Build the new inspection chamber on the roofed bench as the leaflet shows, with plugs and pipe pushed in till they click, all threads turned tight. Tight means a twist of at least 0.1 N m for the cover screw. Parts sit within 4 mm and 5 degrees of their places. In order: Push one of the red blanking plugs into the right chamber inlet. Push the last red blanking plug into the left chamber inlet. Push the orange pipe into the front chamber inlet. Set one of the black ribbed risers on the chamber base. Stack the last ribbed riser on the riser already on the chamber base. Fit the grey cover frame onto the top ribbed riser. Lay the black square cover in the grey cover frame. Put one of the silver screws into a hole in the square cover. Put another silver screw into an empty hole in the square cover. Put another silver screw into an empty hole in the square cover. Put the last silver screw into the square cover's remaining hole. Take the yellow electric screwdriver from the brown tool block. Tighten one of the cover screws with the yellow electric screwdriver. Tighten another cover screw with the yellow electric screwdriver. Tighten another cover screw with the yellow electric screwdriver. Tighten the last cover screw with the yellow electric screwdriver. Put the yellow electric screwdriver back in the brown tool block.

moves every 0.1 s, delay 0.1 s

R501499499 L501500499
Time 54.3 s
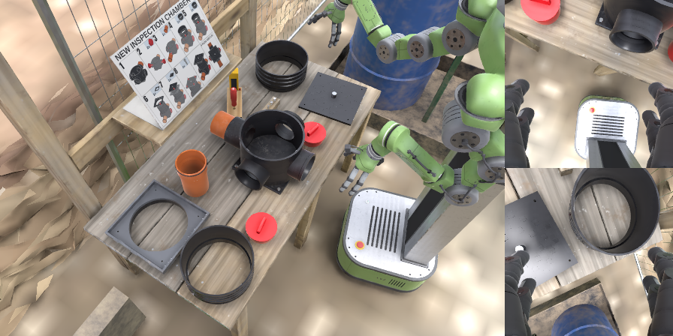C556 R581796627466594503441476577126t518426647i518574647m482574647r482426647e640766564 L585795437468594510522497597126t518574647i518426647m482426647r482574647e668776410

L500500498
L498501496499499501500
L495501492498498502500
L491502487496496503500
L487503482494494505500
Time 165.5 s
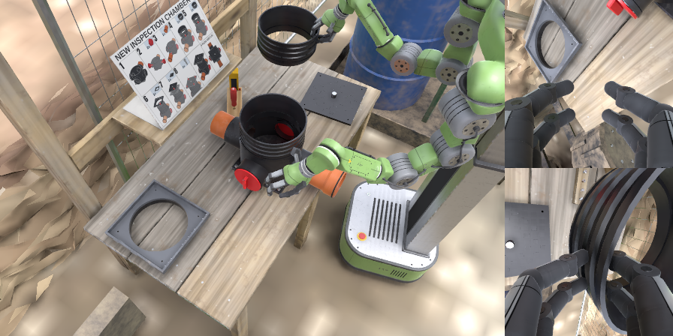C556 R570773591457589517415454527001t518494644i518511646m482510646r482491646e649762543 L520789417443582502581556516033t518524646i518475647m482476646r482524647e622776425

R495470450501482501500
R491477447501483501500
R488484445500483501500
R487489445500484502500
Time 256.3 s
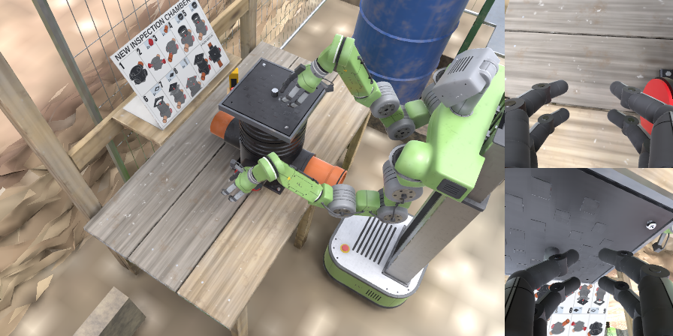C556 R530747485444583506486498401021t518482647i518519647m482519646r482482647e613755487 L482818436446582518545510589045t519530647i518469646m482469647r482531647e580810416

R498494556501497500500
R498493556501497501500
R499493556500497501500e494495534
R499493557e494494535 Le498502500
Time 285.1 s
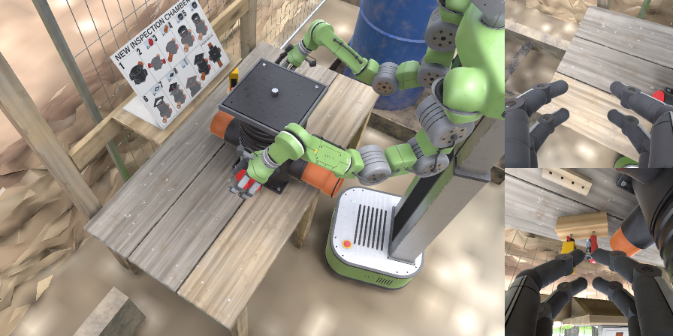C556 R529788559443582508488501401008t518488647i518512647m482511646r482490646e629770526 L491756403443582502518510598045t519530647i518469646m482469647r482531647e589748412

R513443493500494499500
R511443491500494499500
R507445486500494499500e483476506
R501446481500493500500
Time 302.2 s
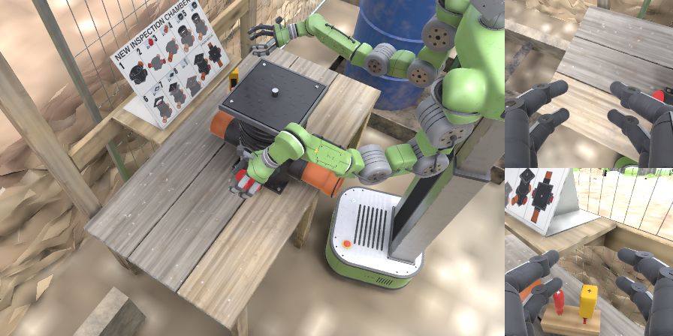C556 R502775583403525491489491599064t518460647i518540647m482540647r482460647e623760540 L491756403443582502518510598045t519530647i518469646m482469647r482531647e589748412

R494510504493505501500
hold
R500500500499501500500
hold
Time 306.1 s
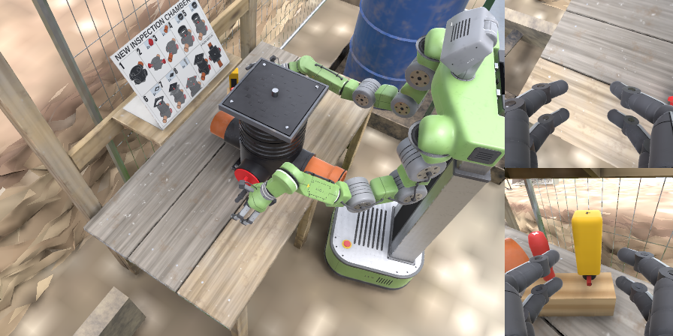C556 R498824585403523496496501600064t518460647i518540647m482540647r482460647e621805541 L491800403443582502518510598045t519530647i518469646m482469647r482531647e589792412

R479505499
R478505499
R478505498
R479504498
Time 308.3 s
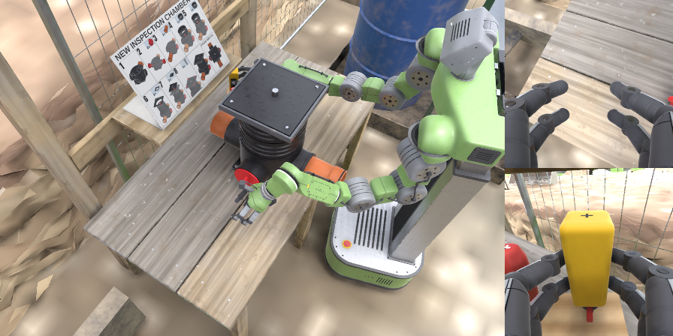C556 R481829584403523497497501600039t518472647i518528647m482528647r482473647e607800545 L491800403443582502518510598045t519530647i518469646m482469647r482531647e589792412

Rt500540479i500448469m500449469r500550469
Rt500542476i500445463m500445464r500553465
hold
R502497500
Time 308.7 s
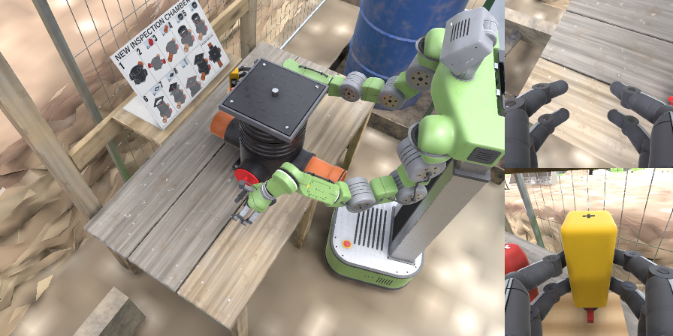C556 R481829584403523497497501600035t518476646i518527646m482526646r482476646e606800545 L491800403443582502518510598045t519530647i518469646m482469647r482531647e589792412

R501489500i500445463
R501479500t501540477
R501470500
R502469500 L502499499
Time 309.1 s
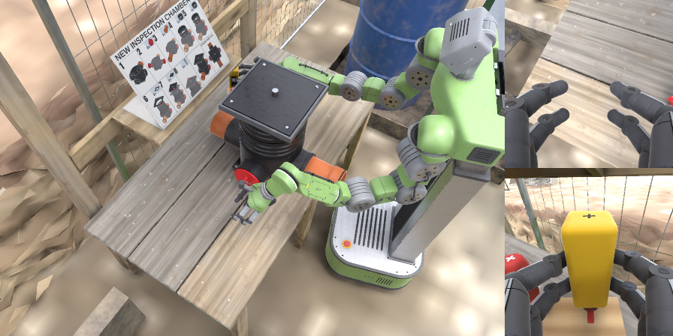C556 R481824584403523497497501600035t518476646i518527646m482526646r482476646e607799545 L490800403443582502518510598045t519530647i518469646m482469647r482531647e589792412

R501468500
R502469499
R507471499
R515474498500501500500
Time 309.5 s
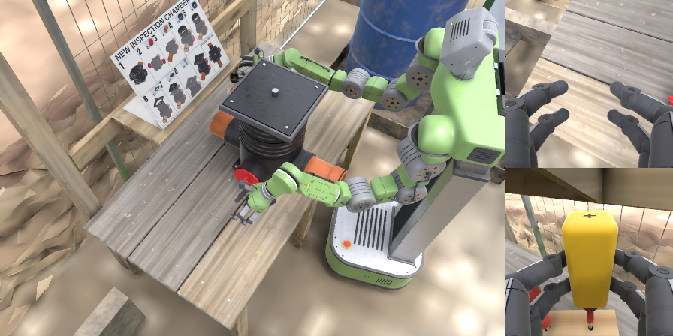C556 R482812584403523497497501600035t519476646i518527646m482526646r482476646e608795545 L491800403443582502518510598045t519530647i518469646m482469647r482531647e589792412

R524474497500503500500
R532474496500504500500
R535475497500504501500
R534477497500504501500
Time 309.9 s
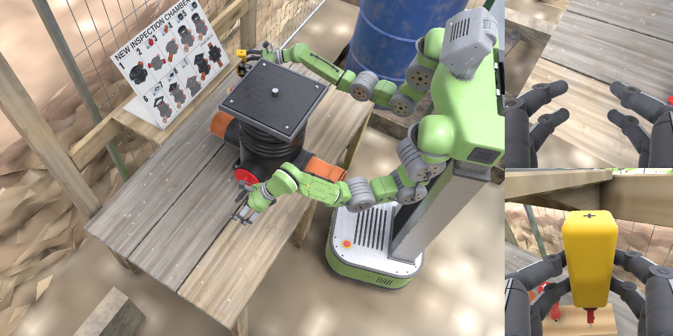C556 R492802583403524501502501600035t519476646i518527646m482526646r482476646e616794540 L491800403443582502518510598045t519530647i518469646m482469647r482531647e589792412

R527482497500503500500
R519487498500502500500
R510493499
hold
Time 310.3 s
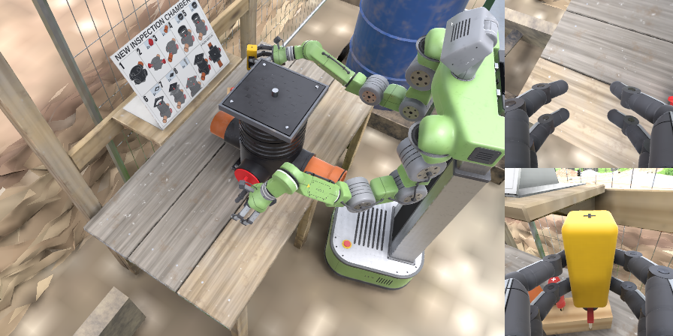C556 R502796582403524505506501600035t519476646i518527646m482526646r482476646e625795536 L491800403443582502518510598045t519530647i518469646m482469647r482531647e589792412

hold
R501498500
R502496499
R506489496500501500500
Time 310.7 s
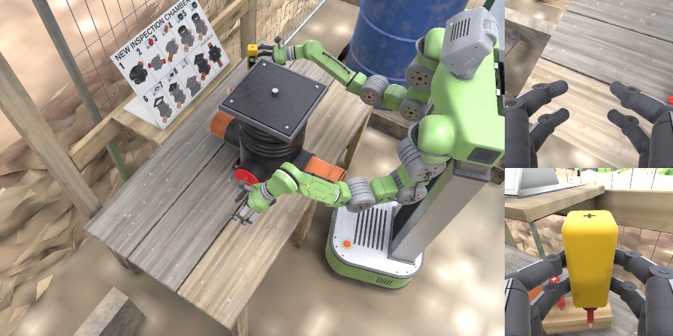C556 R502795582403524505506501600035t519476646i518527646m482526646r482476646e625795535 L491800403443582502518510598045t519530647i518469646m482469647r482531647e589792412

R510480492500503500500
R514468487501505500500e510498489
R517459483501506500500
R520453480500506500500
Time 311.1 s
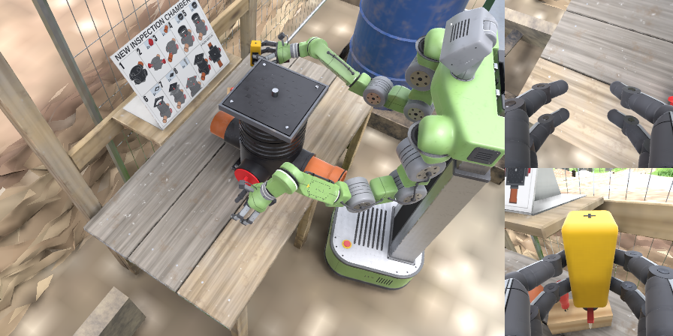C556 R506786579403524510511501599035t519476646i518527646m482526646r482476646e628794532 L491800403443582502518510598045t519530647i518469646m482469647r482531647e589793412

R522449480500507500500
R522449479500507500500
R522449479500507500500
R522450480500507500500
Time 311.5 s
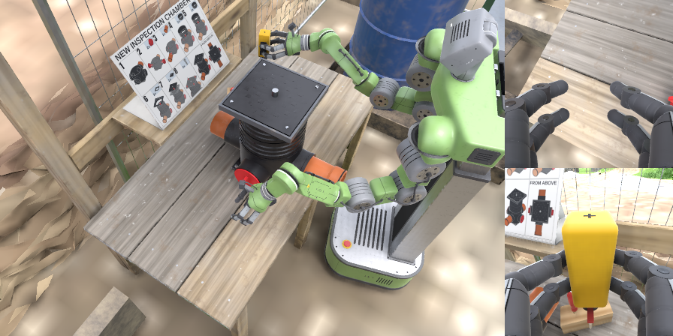C556 R515766570405524520521501598035t519476646i518527646m482526646r482476646e633791527 L491800403443582502518510598045t519530647i518469646m482469647r482531647e589793412

R522450480500507500500
R522449479500507500500
R522448479500507499500
R522449479501507499500
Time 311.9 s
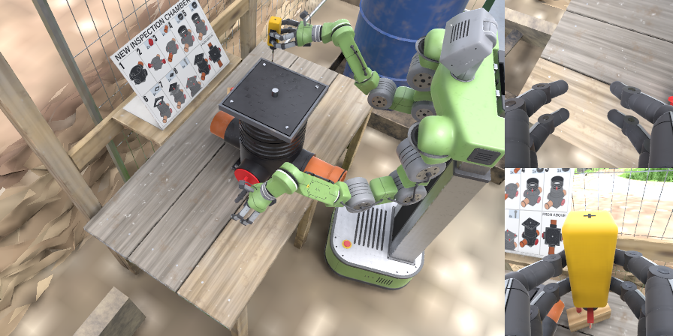C556 R524746562408524530531500595034t519476646i518527646m482526646r482476646e629790525 L491800403443582502518510598045t519530647i518469646m482469647r482531647e589793412

R521450479501507500500t499540478i501445462m501445463r501551466
R517451478500507500500
R511453476500508500500
R496462473500508499500
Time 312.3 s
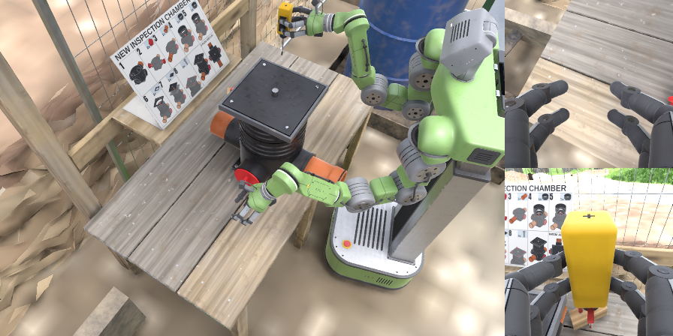C556 R531726554411524539540500591034t518476646i518527646m482526646r482476646e619782523 L491800403443582502518510598045t519530647i518469646m482469647r482531647e589793412

R480472470500508499500
R467482470500507500500
R463490472501506501500
R467499477501505500500
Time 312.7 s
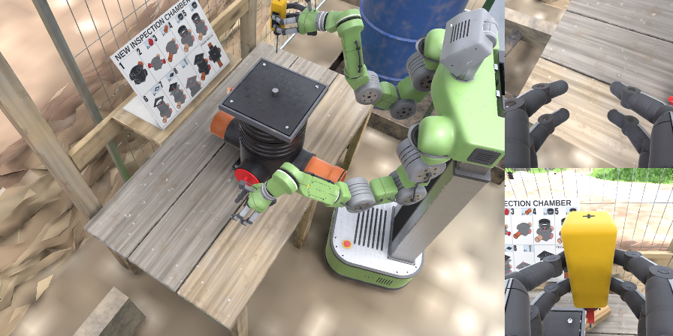C556 R521716542417526549550499586034t518476646i518527646m482526646r482476646e608770514 L491800403443582502518510598045t519530647i518469646m482469647r482531647e589793412

R475505483501503500500
R487511492500501501500
R496514498
R501510500500500501500
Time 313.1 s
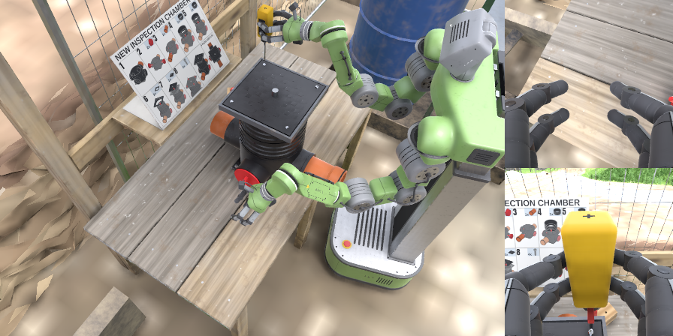C556 R512719536419526553554499584034t518476646i518527646m482526646r482476646e603768508 L490800403443582502518510598045t519530647i518469646m482469647r482531647e589793412

hold
hold
hold
R501502501
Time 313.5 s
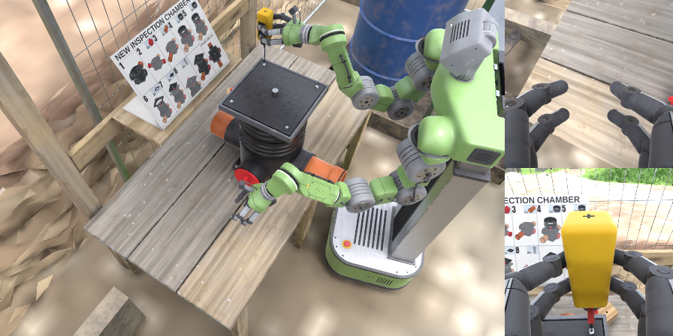C556 R512721536419525553554499584034t518476646i518527646m482526646r482476646e603770508 L491800403443582502518510598045t519530647i518469646m482469647r482531647e589793412

R502504501
R502505501
R502503501
hold
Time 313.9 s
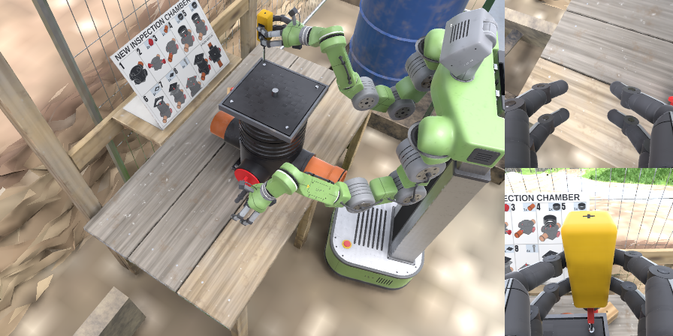C556 R512723536419525553554499584034t518476646i518527646m482526646r482476645e604772508 L491800403443582502518510598045t519530647i518469646m482469647r482531647e589793412

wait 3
R502500501
hold
R502500502
hold
hold
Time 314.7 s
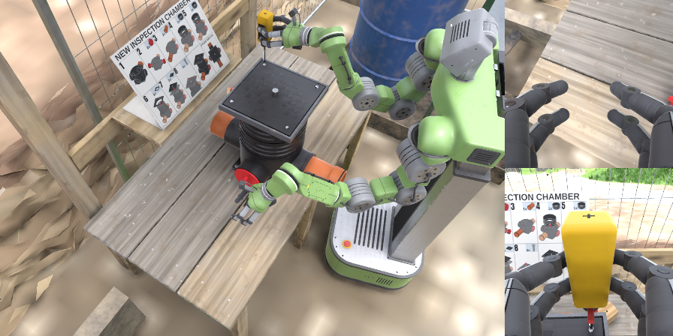C556 R512723536419525553554499584034t518476646i518527646m482526646r482476645e604772508 L491800403443582502518510598045t519530647i518469646m482469647r482531647e589793412

hold
R501502501
R501503501
hold
R500504501
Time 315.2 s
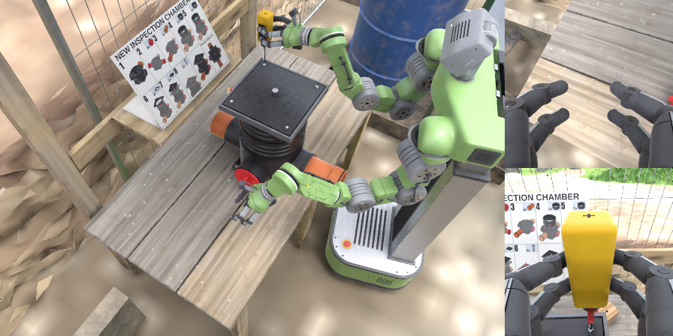C556 R512723536419525553554499584034t518476646i518527646m482526646r482476645e604772508 L491800403443582502518510598045t519530647i518469646m482469647r482531647e589793412

R500504501
hold
hold
Rt501539479
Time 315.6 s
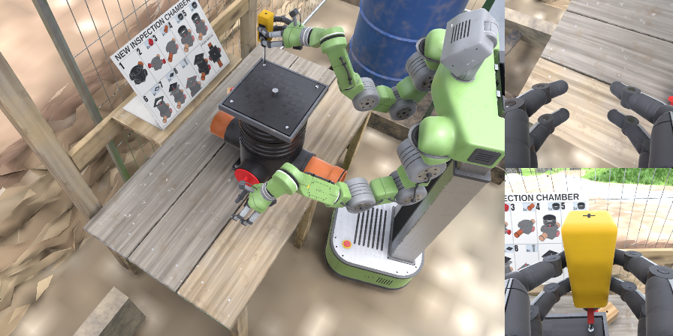C556 R513723536419524553554499584034t518476646i518527646m482526646r482476645e605773508 L491800403443582502518510598045t519530647i518469646m482469647r482531647e589793412

hold
hold
hold
hold
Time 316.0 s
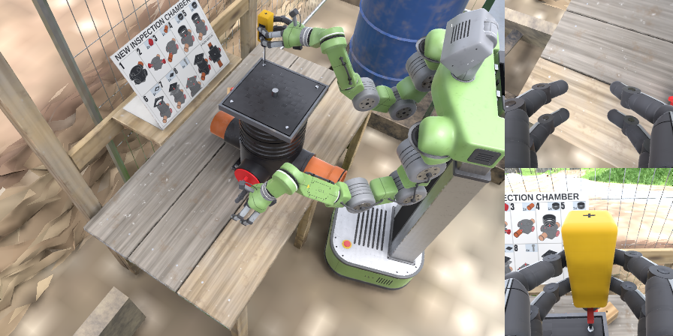C556 R513723536419525553554499584035t519476646i518527646m482526646r482476645e605773508 L491800403443582502518510598045t519530647i518469646m482469647r482531647e589793412

hold
R500503501
hold
R500503501
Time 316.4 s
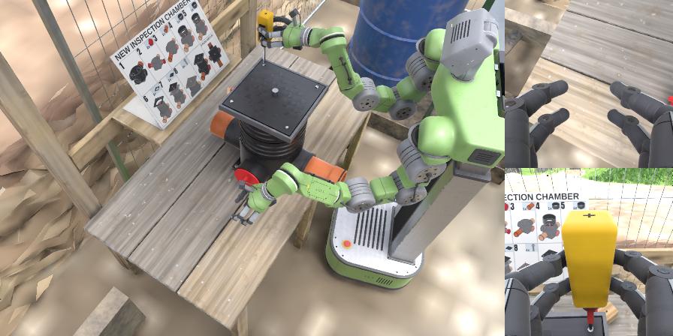C556 R512723536419525553554499584035t519476646i518527646m482526646r482476645e605773508 L491800403443582502518510598045t519530647i518469646m482469647r482531647e589793412

hold
hold
R500503501
hold
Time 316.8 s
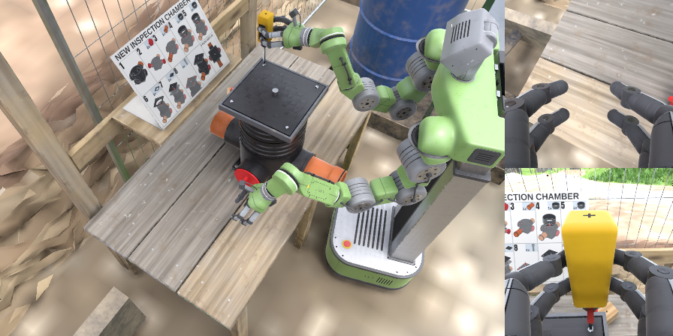C556 R512723536419525553554499584035t519476646i518527646m482526646r482476645e605773508 L491800403443582502518510598045t519530647i518469646m482469647r482531647e589793412

hold
R500503501
hold
hold
